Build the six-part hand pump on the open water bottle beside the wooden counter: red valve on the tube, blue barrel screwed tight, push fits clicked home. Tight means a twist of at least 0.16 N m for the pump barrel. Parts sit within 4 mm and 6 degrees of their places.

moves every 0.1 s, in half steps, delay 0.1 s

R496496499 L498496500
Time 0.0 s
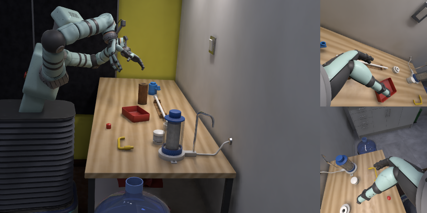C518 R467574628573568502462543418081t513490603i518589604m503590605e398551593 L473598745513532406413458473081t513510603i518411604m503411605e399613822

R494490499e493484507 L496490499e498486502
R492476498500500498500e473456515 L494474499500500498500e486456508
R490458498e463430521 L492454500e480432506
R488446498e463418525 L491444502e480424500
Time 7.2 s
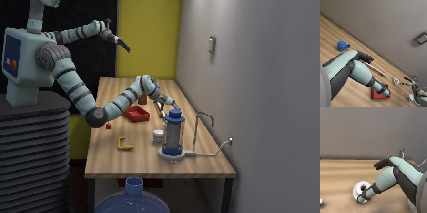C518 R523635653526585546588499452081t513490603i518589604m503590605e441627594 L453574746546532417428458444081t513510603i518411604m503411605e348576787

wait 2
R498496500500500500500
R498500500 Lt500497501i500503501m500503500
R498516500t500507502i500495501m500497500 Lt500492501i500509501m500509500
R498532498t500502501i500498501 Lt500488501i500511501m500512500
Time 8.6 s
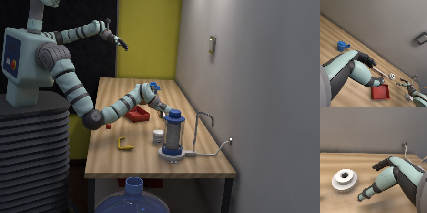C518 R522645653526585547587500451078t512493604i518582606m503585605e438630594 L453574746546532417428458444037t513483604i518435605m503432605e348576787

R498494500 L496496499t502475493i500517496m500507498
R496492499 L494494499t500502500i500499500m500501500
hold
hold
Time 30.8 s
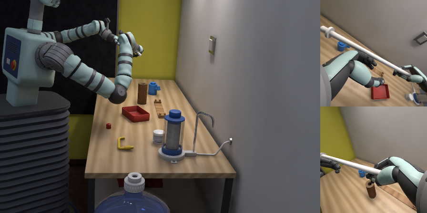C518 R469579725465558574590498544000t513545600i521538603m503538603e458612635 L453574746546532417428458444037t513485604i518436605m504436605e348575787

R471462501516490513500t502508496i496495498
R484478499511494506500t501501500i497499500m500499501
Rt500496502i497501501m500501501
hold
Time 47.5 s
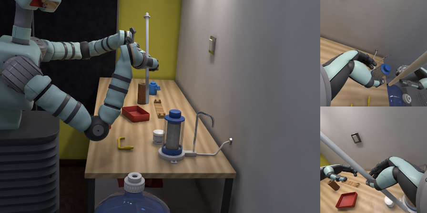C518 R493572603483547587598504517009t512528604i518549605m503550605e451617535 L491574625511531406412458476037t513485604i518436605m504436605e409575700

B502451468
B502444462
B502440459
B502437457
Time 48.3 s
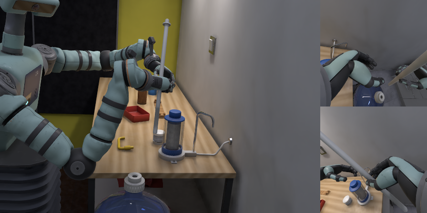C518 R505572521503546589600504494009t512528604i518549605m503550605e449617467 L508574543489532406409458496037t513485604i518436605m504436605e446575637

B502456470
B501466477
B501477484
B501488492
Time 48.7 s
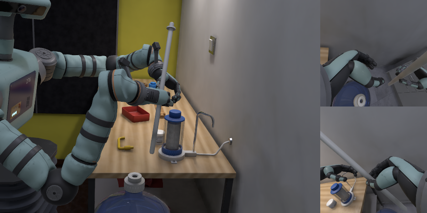C518 R504573487511546588599504485009t512528604i517549605m504550605e444617440 L510574509481533407409458504037t513485604i518436605m504436605e456575610

hold
hold
hold
hold
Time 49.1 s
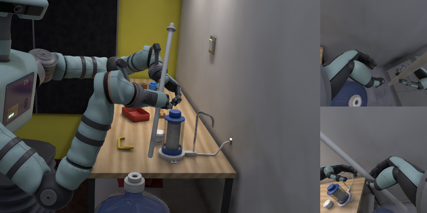C518 R504572484513546588599504483009t512528604i517549605m504550605e443617436 L510574506479532408409458506037t513485604i518436605m504436605e458575606

hold
hold
Le505538483
Le509570465
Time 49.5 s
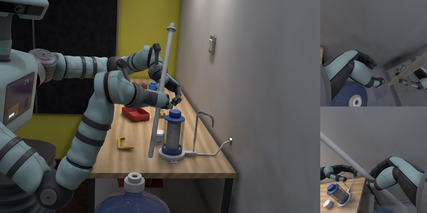C518 R504572483513546588599504483009t512528604i517549605m504550605e442617436 L510574505479532408409458506037t513485604i518436605m504436605e458575606

Le509578455
Le506576448
Le505572440
Le502564435
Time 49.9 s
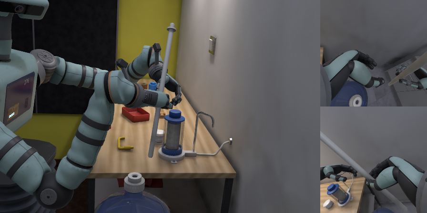C518 R504572484513546588599504483009t512528604i517549605m504550605e442617436 L510574506479532408409458506037t513485604i518436605m504436605e459591597

Le501542453
hold
hold
hold
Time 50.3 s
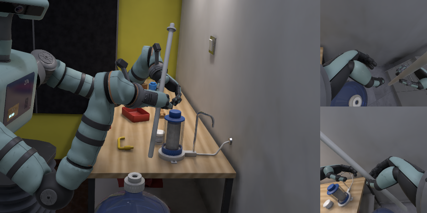C518 R504572483513546588599504483009t512528604i517549605m504550605e443617436 L510574505479532408409458506037t513485604i518436605m504436605e459600588

hold
R491508506508496500500 L496494501505504495500
R481520513516492499500e471534505 L495488503512510490500i500501500m500501500
R476530518523488498500e458546498 L495484505519514485500
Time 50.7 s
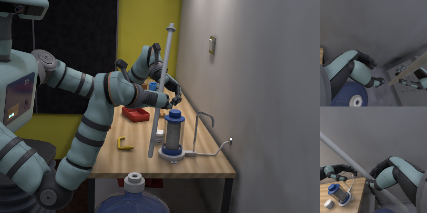C518 R503573484512544589599505485009t512528604i517549605m504550605e441619437 L509574506479534408409460506037t513485604i518436605m504436605e460600588

R471538523529486497500e447552502 L495482507522516482500t500497500i500502500m500502500
R469540525531486498500e442554505 L493482507522516482500t500494500i500503500m500501500
R469540525531484498500e442548507 L493480507522516482500t501481496i500511498m500505499
R471540525531484498500e442544507 L495482507524518482500t500496500i500503500m500501500
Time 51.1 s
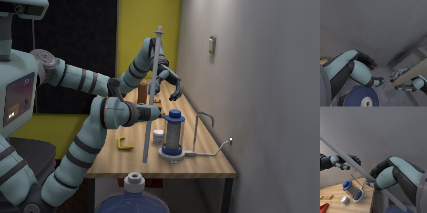C518 R497581489503525597600505495009t512528604i517549605m504550605e430630437 L509571507474550418405470512033t513483604i518438605m504438605e462592589

R471540525531486498500e442538507 L493482507524518482500t500504501i500499501m500501501
R473544523529486497500e441532499 L493482507522516482500i500496501m500499501
R475546522525488497500e449524490 L493482507522516482500
R484542511515492499500e465514481 L493482507524518480500i500499500
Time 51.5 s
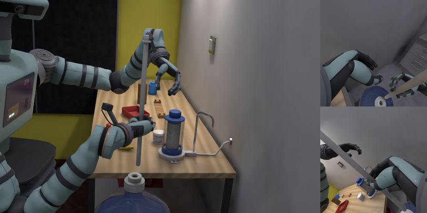C518 R491590495492502600600503508009t512528604i517549605m504550605e417639438 L508568509472568432404480520028t513480604i518440606m504439606e464585588

R493532503e483504474 L493482505524518480500
R498516500e495500483 L493482505522516482500
R498504500500500500500e499500494 L491482506522516482500
L491482506522516482500
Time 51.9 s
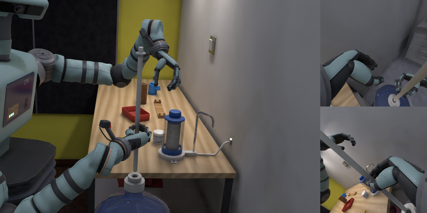C518 R489597497489495599599502511009t512528604i517549605m504550605e411641434 L507566511475582449405490530030t513482605i518440605m504439606e466578587

L491482506522518482500
L491484506524518482500
R498496500t504520492 L491484506524516482500
L493486505519514485500
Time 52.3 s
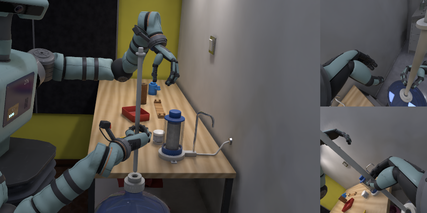C518 R489598497489495599599502511009t512528604i517549605m504550605e411641433 L505563513482593467409497541030t513482605i518440605m504439606e467572586

L493488503512510488500
L494492501507506493500
L496496501
hold
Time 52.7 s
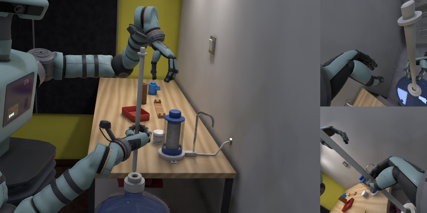C518 R489597497489495599599502511009t513528604i517549605m504550605e411641433 L505561514488597479413500549030t513482605i518440605m504439606e467568585

hold
R498502502498500498500
R499508504496500497500
R499514504496500497500
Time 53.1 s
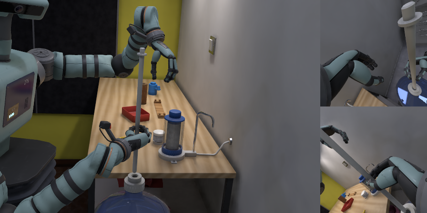C518 R489598497489496599599501511009t513528604i517549605m504550605e411641434 L505561514488597479413500549030t513482605i518440605m504439606e467568585

R498516502e496498489
R498514502498500500500e498496481
R498510500e499498485
R498506500e502498492
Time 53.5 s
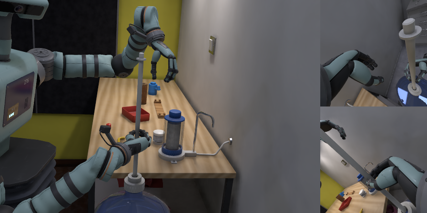C518 R489602497489498599599500511009t513528604i517549605m504550605e410640432 L505561514488597479413500549030t513482605i518440605m504439606e467568585

hold
hold
hold
R498510500
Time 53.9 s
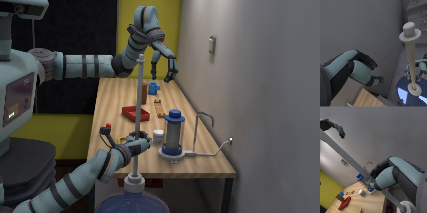C518 R490603497489498599599500511009t513528604i517549605m504550605e410640431 L505561514488597479413500549030t513482605i518440605m504439606e467568585

R498526500 L496496497
R498544500 L486496487
R498560500 L474496477e505502485
R496570499 L464496467
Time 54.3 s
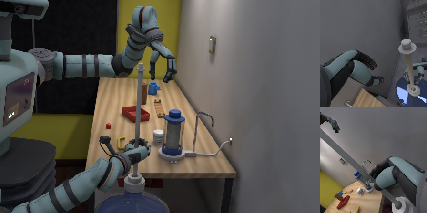C518 R490611497489498599599500511009t513528604i517549605m504550605e407642432 L503561512488597479413500549030t513482605i518440605m504439606e467568585

R496572499e480506498 L457496459
R498560502e489500496 L454496454
R498546500 L456496455
R498526500 L462496464
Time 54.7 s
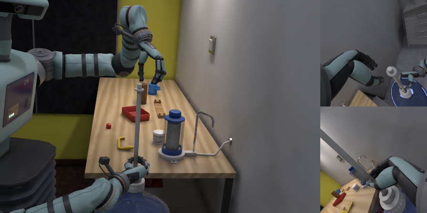C518 R489626497489498599599500511009t513528604i517549605m504550605e402644433 L494561503488597479413500549030t513482605i518440605m504439606e468566581

L470496474
L482498486
hold
hold
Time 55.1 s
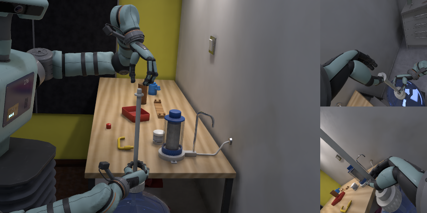C518 R489628497489498599599500511009t513528604i517549605m504550605e401644433 L489561498488597479413500549030t513482605i518440605m504439606e469563578

hold
L498496500
L498498500
L498504502
L498512502
L496518499
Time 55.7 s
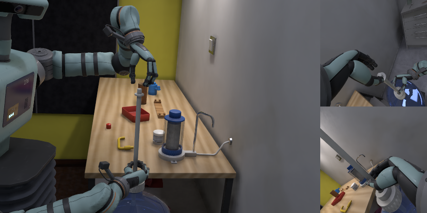C518 R489628497489498599599500511009t513528604i517549605m504550605e401644433 L489562498488597479413500549030t513482605i518440605m504439606e469564578

L496520499498500500500t500497500i500503500m500503500
L498516502t500495499i500503499m500502499e500526498
Rt502520492m499495498 L498512502500500500500t500498500i500502500m500503500
hold
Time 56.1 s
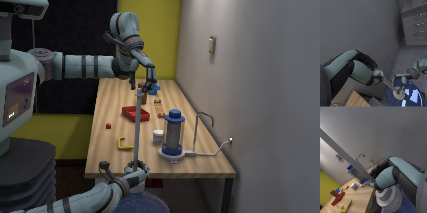C518 R490628497489498599599500511009t513528604i517549605m504550605e401644433 L489566498488597478413500549025t513479604i518442605m504441605e469568578

Lm500501500
Lt500498500i500503500m500503500
Lt500495500i500506500m500505500
Lt500494500m500505500
Lt500495500i500506500m500505500
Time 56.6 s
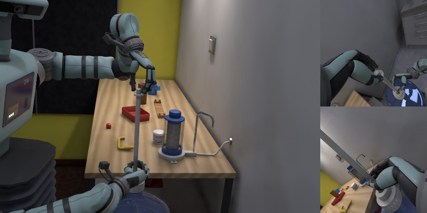C518 R489628497489498599599500511009t512528604i517549605m503550605e401644433 L489567498488597478413500549018t513477605i518446606m504446605e469569578

Lt500495500i500506500m500505500
Lt500495500i500506500m500505500
Li500506500m500506500
Lt500498499i500503499m500501499
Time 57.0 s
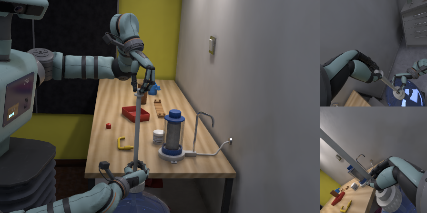C518 R489628497489498599599500511009t512529604i517549605m503550605e401644433 L489567498488597478413500549009t513473605i518451606m504450606e469569578

Lt500493498i500505498m500501499
Lt501487496i499507497m500502498
Lt501485495i499508497m500504498
hold
Li499509496m500505498
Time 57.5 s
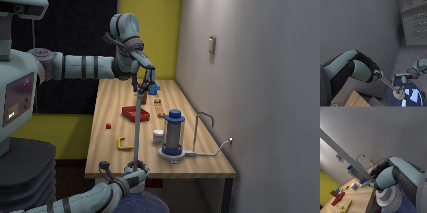C518 R489628497489498599599500511009t512529604i517549605m503550605e401644433 L489567498488597478413500548006t513471605i518453606m503451605e469569578

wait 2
Rt501510497i500492497m500498499 Lt501489496i500508497m501504498
Rt499500500i500499500m500499500 Lt501491497i500506498m501504499
Rt500499500i500501500m500501500
Rt500499500i500502500m500502500
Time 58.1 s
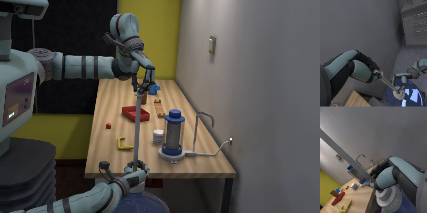C518 R489628497489498599599500511011t512527604i517550606m503551605e401644433 L489567498488597478413500549007t513471604i518453605m504451605e469569578

Rt500499500i500502500m500503500 Lt501490497
Rt500498500i500503500m500503500
Rt500497500
Lt501489497i499507498m500504498
Rm500501500
